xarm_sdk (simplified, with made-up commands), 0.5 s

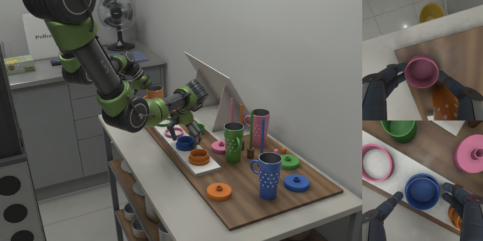R 507 111 958, 14 10 -98, 57 -82 0, 79, tips 0 -49 145, 12 48 147, -12 47 147. L 486 543 942, 0 0 -100, 94 -35 0, 58, tips 0 37 145, 12 -38 147, -12 -38 146. Base. Camera -38 -1155 1698, 35 83 -43, 91 -40 -4
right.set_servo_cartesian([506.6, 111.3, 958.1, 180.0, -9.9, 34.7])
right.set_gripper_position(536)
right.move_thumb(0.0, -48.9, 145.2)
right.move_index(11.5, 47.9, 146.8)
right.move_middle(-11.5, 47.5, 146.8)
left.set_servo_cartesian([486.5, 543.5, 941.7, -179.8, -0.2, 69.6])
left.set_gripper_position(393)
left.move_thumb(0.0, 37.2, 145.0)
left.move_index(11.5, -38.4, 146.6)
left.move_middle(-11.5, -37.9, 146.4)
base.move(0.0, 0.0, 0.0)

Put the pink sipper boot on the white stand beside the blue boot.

right.set_servo_cartesian([509.8, 80.1, 1012.4, 180.0, -9.9, 34.7])
right.set_gripper_position(542)
right.move_thumb(0.0, -48.6, 145.2)
right.move_index(11.5, 48.3, 146.8)
right.move_middle(-11.5, 47.6, 146.7)
left.set_servo_cartesian([486.5, 542.4, 1001.3, -181.5, -2.6, 68.7])
left.set_gripper_position(291)
left.move_thumb(0.0, 26.4, 143.5)
left.move_index(11.5, -28.4, 145.6)
left.move_middle(-11.5, -27.9, 145.4)
